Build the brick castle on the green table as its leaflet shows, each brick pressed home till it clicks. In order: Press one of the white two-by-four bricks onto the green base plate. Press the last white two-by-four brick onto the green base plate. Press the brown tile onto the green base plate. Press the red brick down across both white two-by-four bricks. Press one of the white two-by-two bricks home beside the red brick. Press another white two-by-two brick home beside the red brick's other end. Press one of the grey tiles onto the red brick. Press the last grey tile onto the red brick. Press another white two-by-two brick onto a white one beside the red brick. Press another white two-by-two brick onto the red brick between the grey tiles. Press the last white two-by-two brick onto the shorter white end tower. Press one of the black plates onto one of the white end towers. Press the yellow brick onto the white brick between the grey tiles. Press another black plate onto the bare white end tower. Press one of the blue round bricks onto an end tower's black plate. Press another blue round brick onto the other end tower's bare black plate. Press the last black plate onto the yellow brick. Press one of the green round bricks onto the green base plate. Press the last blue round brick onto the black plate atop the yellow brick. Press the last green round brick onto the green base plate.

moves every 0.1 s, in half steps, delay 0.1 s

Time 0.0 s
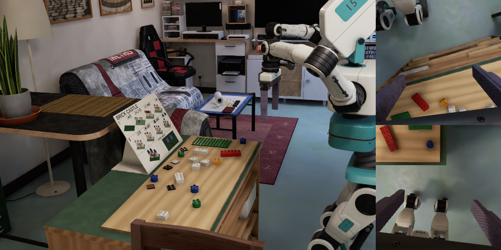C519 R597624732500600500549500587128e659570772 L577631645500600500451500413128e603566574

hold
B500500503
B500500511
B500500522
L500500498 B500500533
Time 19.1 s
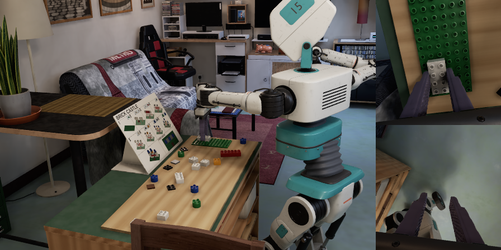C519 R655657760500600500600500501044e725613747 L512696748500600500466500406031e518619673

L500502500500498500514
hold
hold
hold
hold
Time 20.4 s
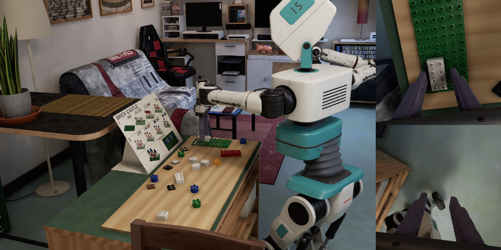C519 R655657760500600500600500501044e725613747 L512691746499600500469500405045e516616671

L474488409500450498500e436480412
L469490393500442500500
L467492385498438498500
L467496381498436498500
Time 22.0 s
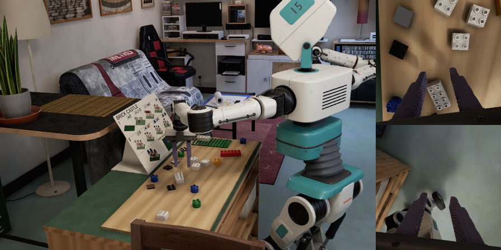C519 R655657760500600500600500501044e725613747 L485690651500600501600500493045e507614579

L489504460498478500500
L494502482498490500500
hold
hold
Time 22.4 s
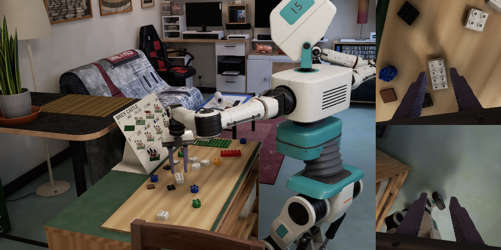C519 R655657760500600500600500501044e725613747 L482691640500600500599500513045e511614572

hold
L500504498
L500506494
L500506492
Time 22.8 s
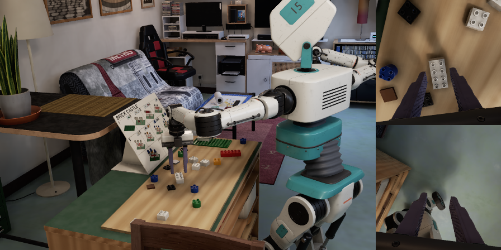C519 R655657760500600500600500501044e725613747 L482691640500600500599500513045e511614572

L500510494500498500500
L500522498
L500530500
L500524500
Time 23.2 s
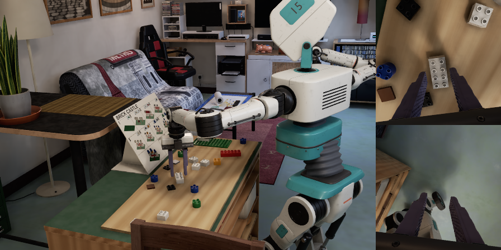C519 R655657760500600500600500501044e725613747 L482694639500600500599500514045e512614571

L500512500
L500506500
hold
L500500500
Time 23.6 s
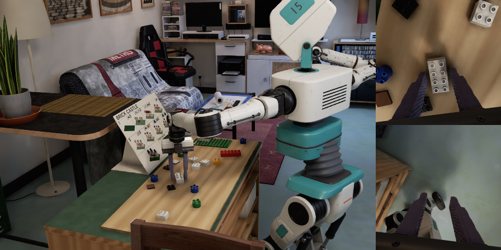C519 R655657760500600500600500501044e725613747 L482697639500600500599500514045e511614572

hold
L500500500500500500460
L500500500500500500460
L500500500500500500460
hold
L500500500500500500490
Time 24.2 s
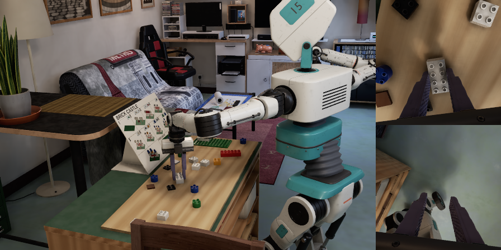C519 R655657760500600500600500501044e725613747 L482697639500600500599500514031e511614572

L500500500500500500490
L500498500500500500490
L500490500
L500482500
L502476502
L504472506
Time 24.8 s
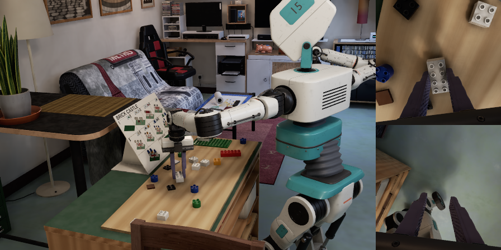C519 R655657760500600500600500501044e725613747 L482695639500600500599500514031e512614571

L511474522500494500500
L521478543500486498500
L536482571500478498500
Re500500502 L548484591500472500500e460492565
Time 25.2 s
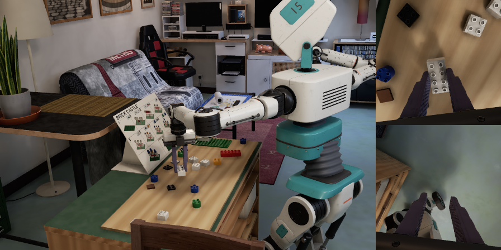C519 R655657760500600500600500501044e725613747 L484690644500600500598500519031e510614574

L555488601500470500500
L555490605500468500500
L557494605500466500500
L555496605502468500500
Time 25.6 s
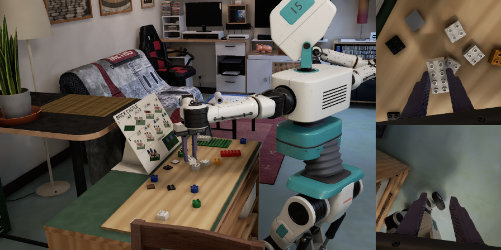C519 R655657760500600500600500501044e725613747 L496687665500600499591500541031e500612591

L555498605502468500500e479494603
L555500607502466500500e487492608
L555502607502468500500e497492614
L555502605502468500500
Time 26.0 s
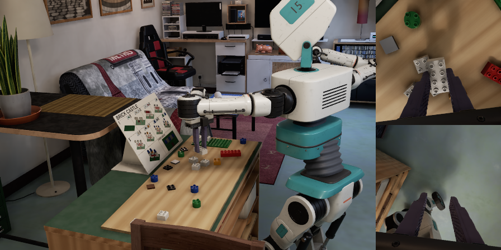C519 R655657760500600500600500501044e725612747 L508686689500600499578500562031e495611615

L555502605502468500500
R498500500 L557506605502468500500
L557508605502466500500
L555510605502468500500
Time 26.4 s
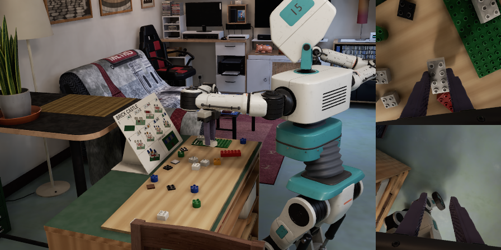C519 R655657760500600500600500501044e724614747 L520687712500600499561500580031e499611641

L551510601502470500500
L546510591502472502500
L536512567502478502500
L521512543502486500500
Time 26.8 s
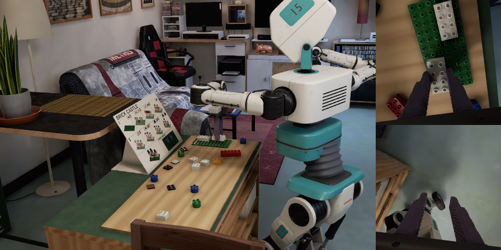C519 R655657760500600500600500501044e724613747 L532689734500600499540501592031e509613663

L507514522502494500500
L502514506
L500510500
L498506500
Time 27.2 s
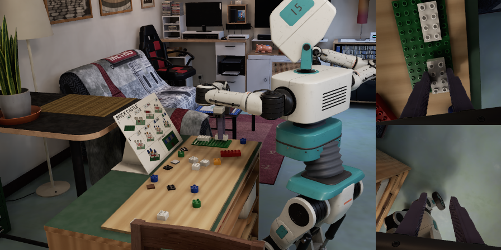C519 R654657760500600500600500501044e724613747 L535692740500600500534500594031e513615668

L498504500
hold
hold
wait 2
L502502500500498500500
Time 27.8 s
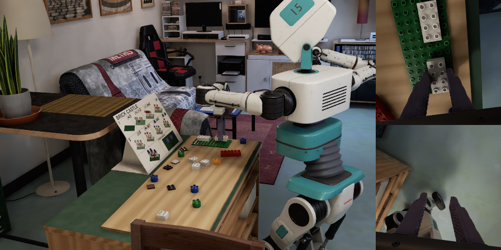C519 R655657760500600500600500501044e724614747 L535693740500600500534500594031e513615668

L502504500
L502506500
L500508500
L500508500
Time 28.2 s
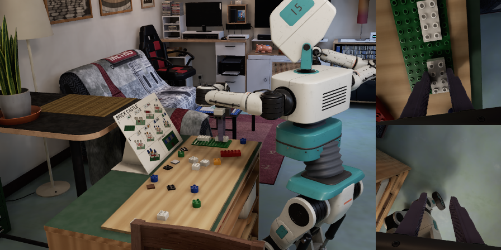C519 R655657760500600500600500501044e724614747 L535694740500600500534500594031e514616669

L500508500
L500514500
L500520500
L500524500
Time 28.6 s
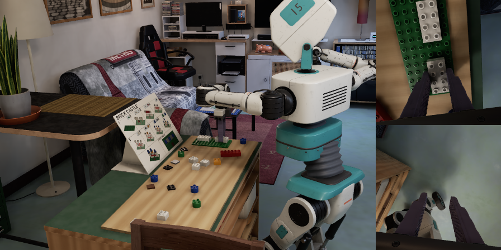C519 R655657760500600500600500501044e724613747 L535695740500600500534500594031e514616669

L500528500
L500528500
hold
L500514500
L500504500
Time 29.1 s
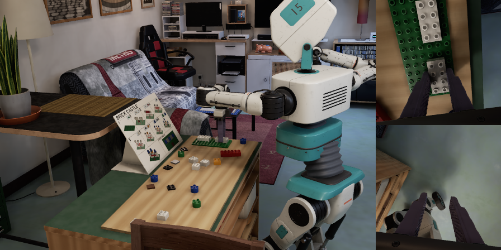C519 R655657760500600500600500501044e724614747 L535696740500600500534500594031e514617669

L500502500
hold
hold
L500502498500500500514
R500500500
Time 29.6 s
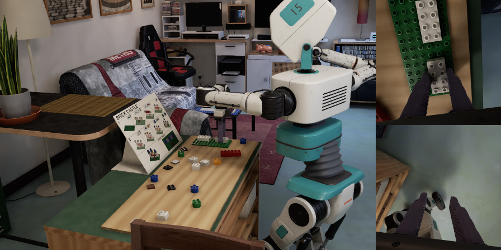C519 R655657760500600500600500501044e724614747 L535696740500600500534500594031e514617669

hold
hold
hold
hold
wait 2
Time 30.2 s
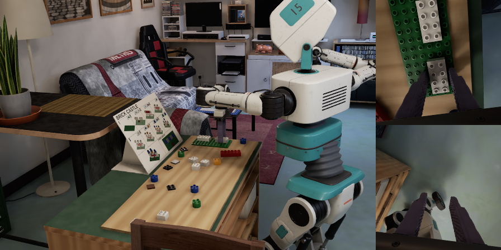C519 R655657760500600500600500501044e724614747 L535696739500600500534500594045e514617669

L500496502
L500488502
L500480500
L498476498
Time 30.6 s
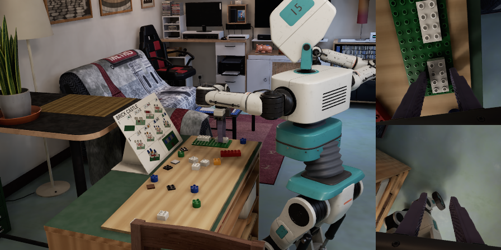C519 R655657760500600500600500501044e724614747 L535694740500600500534500594045e514616669

L490478486500498500500
L477480469500496500500
L461484445500492500500
L442486422500488500500
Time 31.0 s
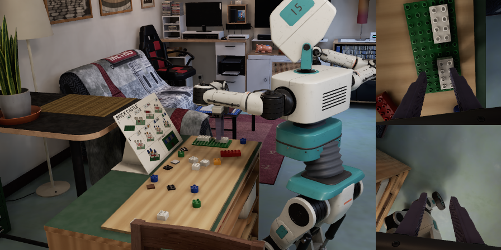C519 R655657760500600500600500501044e724614747 L531690735500600500532500595045e511614665

L431488406500486498500
L429492400498486498500
L429496400498486500500
L427498400498486500500
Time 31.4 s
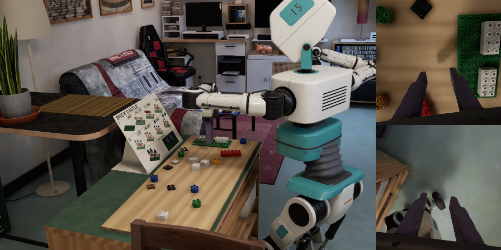C519 R655657760500600500600500501044e724614747 L517687714500600501521499598045e500612644

L427498400498486500500
L427500400498486500500e491494396
L427502400498486500500
L429502400498484500500
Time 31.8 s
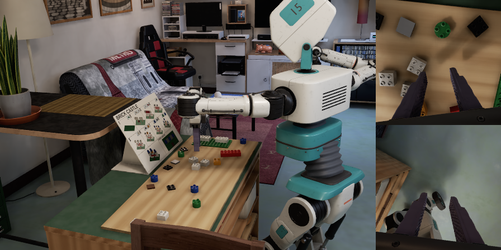C519 R655657760500600500600500501044e724613747 L500687692500600501511499599045e495612620

L429504400498484500500
L427504400498486500500
L427506400498486500500
L427506400500486500500
